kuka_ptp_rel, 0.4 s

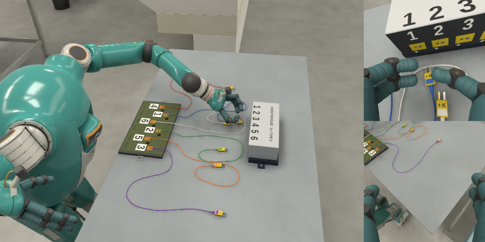R joints -42 47 106 133 -42 86 -113, 186 -403 268, 63 43 -64, 54 -84 -3, 126, tips 0 -75 146, 12 74 147, -12 74 147. L joints 79 58 -58 102 -150 64 -42, 679 175 44, 79 -5 -62, -27 -93 -27, 16, tips 0 17 129, 12 -16 130, -12 -16 130. Torso joints 421. Base. Camera 508 -937 923, -4 78 -63, 100 1 -5

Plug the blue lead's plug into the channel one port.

L: PTP_REL {A1 -0.68, A2 -0.72, A3 -0.20, A4 0.55, A5 -1.79, A6 1.31, A7 1.96}
L: GRIP(22.9)
L: SET_thumb({thumb_x 0.0, thumb_y -1.7, thumb_z 0.0})
L: SET_index({index_x 0.0, index_y 1.2, index_z -0.2})
L: SET_middle({middle_x 0.0, middle_y 1.3, middle_z 0.2})
